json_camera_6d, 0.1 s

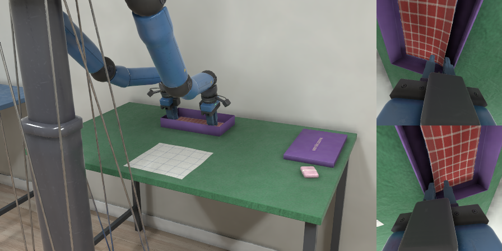R 108 -4 1862, 13 84 53, 45 -53 72, 24. L -69 -33 1952, 14 84 53, -45 53 -72, 24. Base. Camera 667, -2 -94 -34
{"right": {"position": [0.108, -0.004, 1.862], "rotation": [-0.882, -0.145, 0.449, 0.453, -0.527, 0.719], "gripper": 0.024}, "left": {"position": [-0.069, -0.033, 1.952], "rotation": [0.882, 0.136, -0.451, -0.449, 0.531, -0.718], "gripper": 0.024}, "base": [0.000, 0.000, 0.000]}

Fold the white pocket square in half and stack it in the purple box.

{"right": {"position": [0.107, -0.021, 1.853], "rotation": [-0.882, -0.145, 0.449, 0.453, -0.528, 0.719], "gripper": 0.024}, "left": {"position": [-0.071, -0.051, 1.943], "rotation": [0.882, 0.136, -0.451, -0.449, 0.532, -0.718], "gripper": 0.024}, "base": [0.000, 0.000, 0.000]}
